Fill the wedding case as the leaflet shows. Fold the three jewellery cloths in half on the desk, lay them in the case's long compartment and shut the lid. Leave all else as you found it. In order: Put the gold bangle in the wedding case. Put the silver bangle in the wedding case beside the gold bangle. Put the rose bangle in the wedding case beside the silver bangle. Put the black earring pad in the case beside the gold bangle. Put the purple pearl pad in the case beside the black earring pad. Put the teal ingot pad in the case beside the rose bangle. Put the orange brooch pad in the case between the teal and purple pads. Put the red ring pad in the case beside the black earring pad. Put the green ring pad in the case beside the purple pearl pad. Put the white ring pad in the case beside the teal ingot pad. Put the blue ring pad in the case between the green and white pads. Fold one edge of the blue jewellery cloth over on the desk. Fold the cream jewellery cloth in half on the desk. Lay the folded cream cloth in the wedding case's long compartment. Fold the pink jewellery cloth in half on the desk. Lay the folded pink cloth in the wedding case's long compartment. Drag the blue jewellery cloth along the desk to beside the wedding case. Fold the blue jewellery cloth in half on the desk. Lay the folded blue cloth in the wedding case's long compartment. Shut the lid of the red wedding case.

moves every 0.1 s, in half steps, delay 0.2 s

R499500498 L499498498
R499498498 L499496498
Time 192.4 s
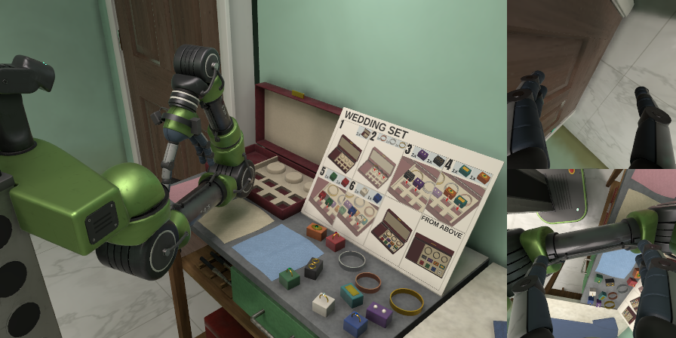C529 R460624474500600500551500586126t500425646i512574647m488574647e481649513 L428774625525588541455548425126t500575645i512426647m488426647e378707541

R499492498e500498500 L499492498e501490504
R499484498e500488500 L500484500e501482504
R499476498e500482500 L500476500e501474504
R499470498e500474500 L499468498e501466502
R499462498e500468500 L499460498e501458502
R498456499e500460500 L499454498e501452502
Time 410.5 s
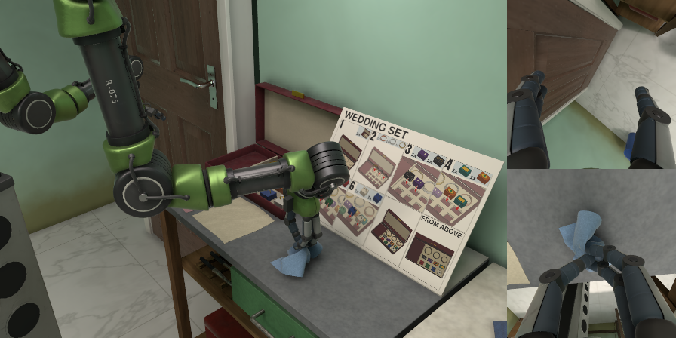C529 R521664461500600500558500419000t500496643i512506645m488498645e447604431 L411653597524588541455548425126t500575645i512426647m488426647e361599513

R521516470
R521514470
R523512469
R521510468
R522508467
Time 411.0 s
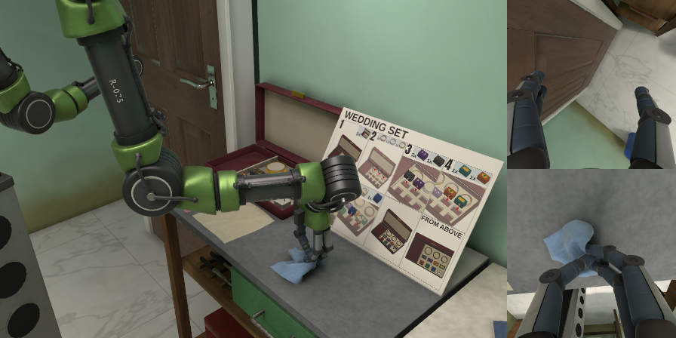C529 R527669454500600500558500419000t500496643i512506645m488498645e451604431 L411653597524588541455548425126t500575645i512426647m488426647e361599513

R522506467
R522504467
R522504467
R521504470
R518502473
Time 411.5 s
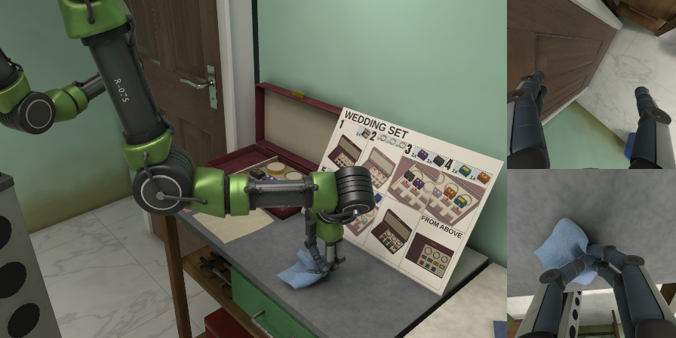C529 R532671447500600500558500419000t500496643i512506645m488498645e456603430 L411653597524588541455548425126t500575645i512426647m488426647e361599513

R511502480
R509500487
R502500493
hold
hold
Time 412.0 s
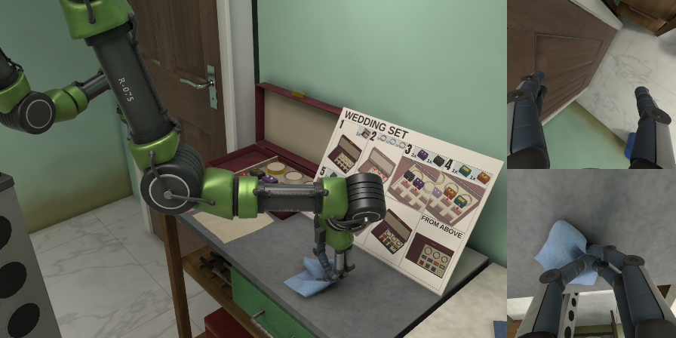C529 R536672443500600500558500419000t500496643i512506645m488498645e461602429 L411653597524588541455548425126t500575645i512426647m488426647e361599513

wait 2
Rt500517489i500487493m500486491
Rt500504497i500497498m500500497
Rt500489501i500509501m500515500
Rt500484503i500513502m500518501
Rt500482503i500514502m500517502
Rt500491501i500508501
Ri500503501
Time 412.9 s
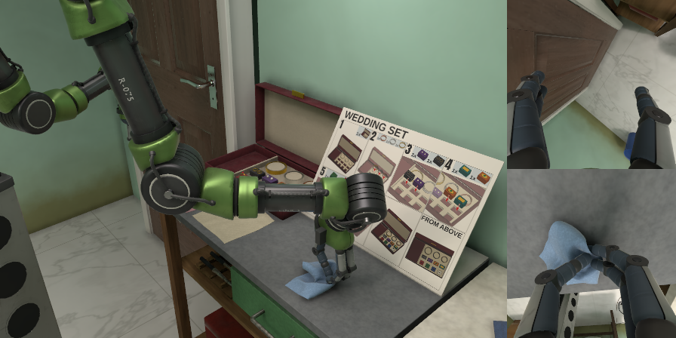C529 R536672442500600500558500419005t500488644i512512645m488509645e461602429 L411653597524588541455548425126t500575645i512426647m488426647e361599513

Rt500501500
Ri500499500
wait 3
R498496499
R499490498500502500500
R499482498500506500500
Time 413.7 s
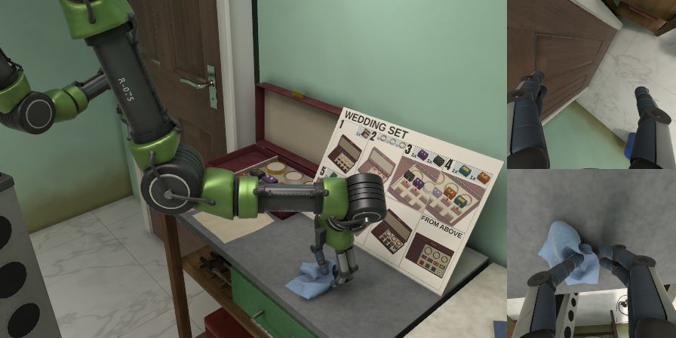C529 R536672442500600500558500419022t500480645i512519647m488519647e461602429 L411653597524588541455548425126t500575645i512426647m488426647e361599513

R499474498500510500500
R496468501500512500500
R491464506500512500500
R488464511500512500500
R487464514500512500500
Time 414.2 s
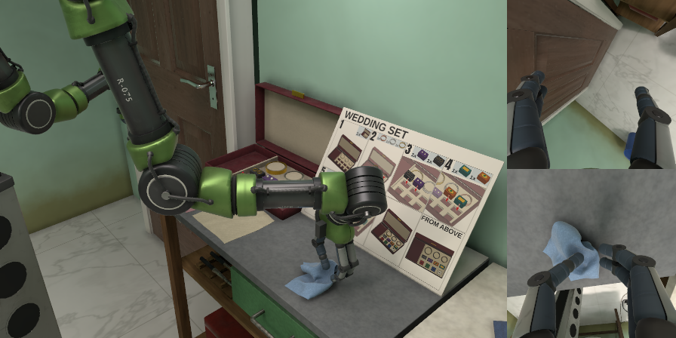C529 R536667442500600500553500415022t500480645i512519647m488519647e460602429 L411653597524588541455548425126t500575645i512426647m488426647e361599513

R487470514500512500500
R490478509
R493486506500506500500
hold
hold
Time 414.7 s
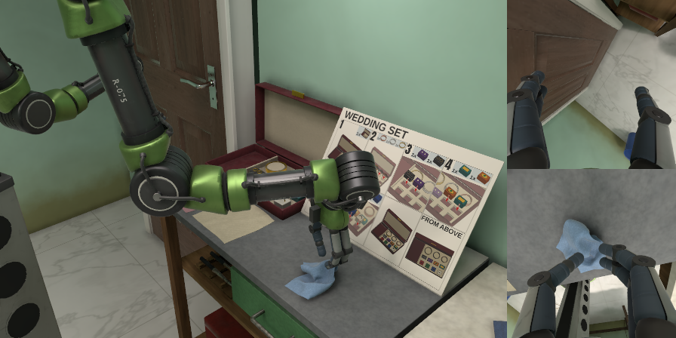C529 R534661445500600499546500411022t500480645i512519647m488519647e456603429 L411653597524588541455548425126t500575645i512426647m488426647e361599513

hold
R497500503499498498500t500503500i500496500m500496500
R492502508495496495500t500504500i500495500m500495500
R487506520490490492500t500504500i500495500m500495500
R481510530485486489500t500504500i500495500m500495500
R475514540482482488500t500504500i500495500m500495500
